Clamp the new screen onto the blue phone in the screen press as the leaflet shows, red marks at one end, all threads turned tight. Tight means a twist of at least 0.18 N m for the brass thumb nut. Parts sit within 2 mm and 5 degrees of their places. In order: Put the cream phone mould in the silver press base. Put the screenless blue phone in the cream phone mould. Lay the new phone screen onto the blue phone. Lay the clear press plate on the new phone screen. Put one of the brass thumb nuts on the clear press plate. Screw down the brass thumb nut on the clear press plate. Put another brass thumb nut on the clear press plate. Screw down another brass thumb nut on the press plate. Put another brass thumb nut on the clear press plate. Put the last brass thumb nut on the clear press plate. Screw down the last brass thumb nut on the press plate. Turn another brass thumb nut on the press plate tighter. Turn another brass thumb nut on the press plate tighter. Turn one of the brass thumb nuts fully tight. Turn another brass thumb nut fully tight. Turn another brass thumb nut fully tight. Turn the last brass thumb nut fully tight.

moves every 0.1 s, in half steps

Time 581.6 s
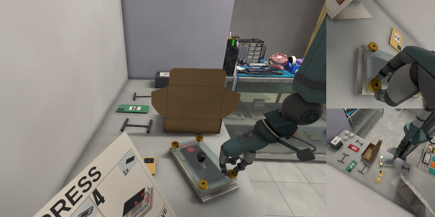C528 R549597343500600500401500515003t504534622i517561625m507544570e596458340

Rt513496501i499502499
Rt513491502i498507500
hold
Rt504496500
hold
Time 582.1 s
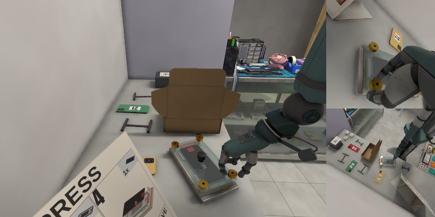C528 R549597343500600500401500516016t516525624i515568625m507544570e597458340

Ri501501500
Ri500500501
Rt500500501m500500502
Rm500499504
Rt500499501i500498500m500500504
Rt500504500i500493499
Rt500505500i500493500
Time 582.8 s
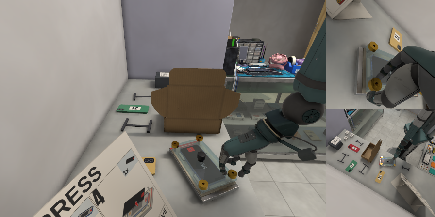C528 R549597343500600500401500516015t515525624i515567626m507543574e597458340

Rt500505500
Rt500504500i500500499
Rt500504499i501494498
Rt501509497i502488496m500500497
Rt501514496i503482495
Rt501514496m500500497
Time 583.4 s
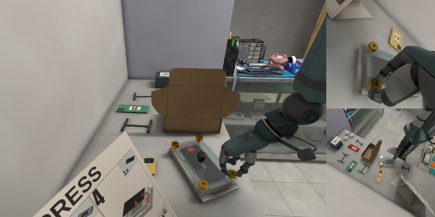C528 R549597343500600500401500516010t515529624i515564625m507544572e597458340

Rt501514496m500500497
Rm500500497
Rm500500497
Rt502514496m500500497
hold
Rm500500497
hold
Rm500500497
